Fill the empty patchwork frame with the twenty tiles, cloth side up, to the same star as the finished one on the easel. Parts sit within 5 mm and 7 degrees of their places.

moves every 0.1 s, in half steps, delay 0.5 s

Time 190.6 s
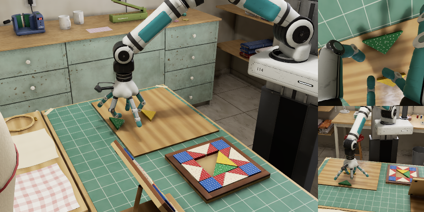C528 R464666547500600500579500562047t500469633i612464629m519525633r481526633l387464629e549547559

hold
R502498500
R502498498
R504498498
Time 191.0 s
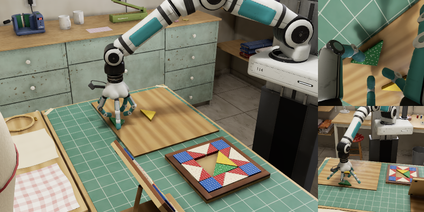C528 R460669550501600500590500544047t500469633i613464629m519525633r481526633l387464629e546553561

hold
hold
hold
R504516500
R504532500
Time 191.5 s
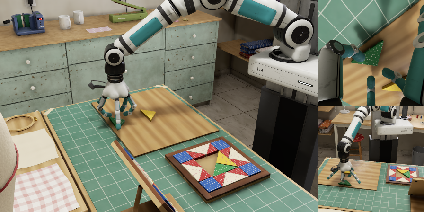C528 R460669550500600500590500544047t500469633i613464629m519525633r481526633l387464629e546553561

R502536500
R500526500
R502518500
R504510500
hold
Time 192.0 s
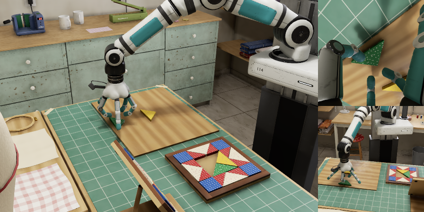C528 R460671550500600500590500544047t500469633i613464629m519525633r481526633l387464629e545555560

hold
hold
Rt500502500m498497500r502497500
Rt500504500m497496500r503496500
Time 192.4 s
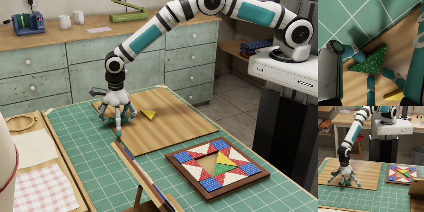C528 R460677550500600500590500544047t500469633i613464629m519525633r481526633l387464629e544558560

Rm497496500r503496500
Rm497496500r503496500
Rt500502500m498498500r503496500
Rt500502499m499499499r500499499
Rt500504498i497501503m498498498r501499498l503501503
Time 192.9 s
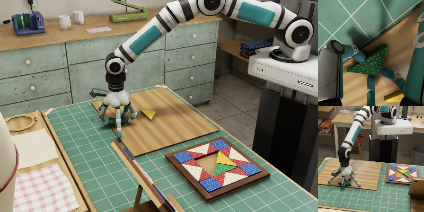C528 R460677550500600500590500544043t500470633i613464629m517524633r483524633l387464629e544558560

Ri496501504m499498498l506502505
R502494502t500503499i495502505l506502505
R502484502i494502505l505501504
R506466498500494500500i497501503l505501504
R514448492500480500500
R528442480500456502500i498500501m498498499l503501502
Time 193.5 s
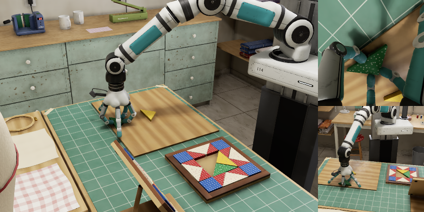C528 R460677550500600500590500544038t500473633i611464630m516522633r484521633l389464631e544558560

R546452468500430500500i499500500
R558466458500410500500
R564482454500402500500i497501502l501501501
R568492453500398500500i496502503r502498499l502501501
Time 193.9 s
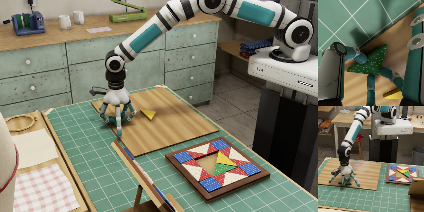C528 R460673549500600500588500547037t500473633i606466635m516522633r484522632l395466636e546553560

R568496453500398498500i496502503
R566496453500398498500i497501502l502500501
R566498451500398500500
R568498453500398500500
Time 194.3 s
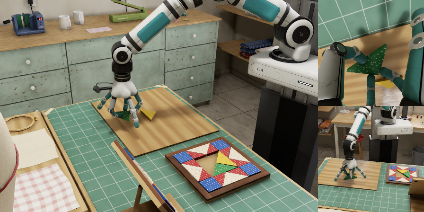C528 R470664542500600500550500586037t500473633i605466636m516522633r484522632l398467638e553541556

R568498453500398500500
R566498453500398500500
R566498453500398498500
R566498453500398498500
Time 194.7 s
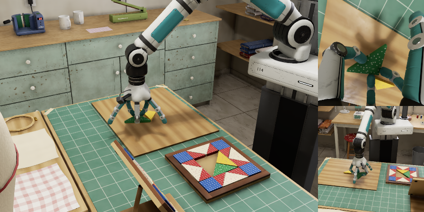C528 R484664532500600500477500597037t500473633i601468639m516522633r484522633l400467639e560533551

R564498454498398498500
R566498453500396498500
R566498453500396500500
R566498453500398500500
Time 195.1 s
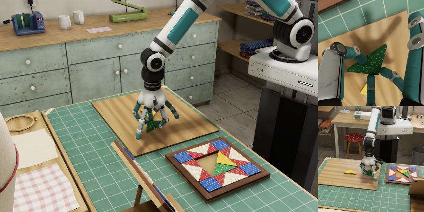C528 R498664521499600500416499555037t500473633i600467639m516522633r484522633l400467639e566528546

R566498455500398498500
R566498453498398498500
R566500453498398500500
R564500456500398500500
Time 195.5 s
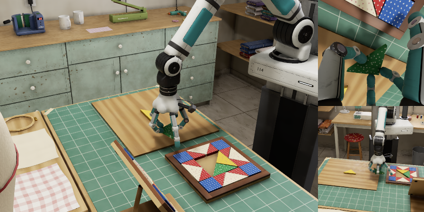C528 R512664511500600500402500481037t500473633i600467639m516522633r484522633l400467639e573524541

R564504456500398500500t500503498m497498498r502499499
R562512458500400498500
R556522462500404498500
R542526470500420500500
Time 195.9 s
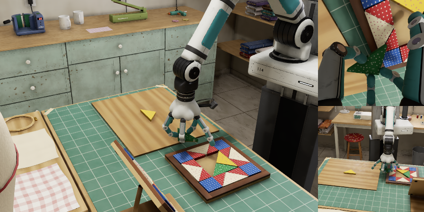C528 R526664501500600500442500419037t500473633i600467639m516522633r484522633l400467639e579521536

R528522482498444500500
R514512494498468500500
R504504500500486500500
hold
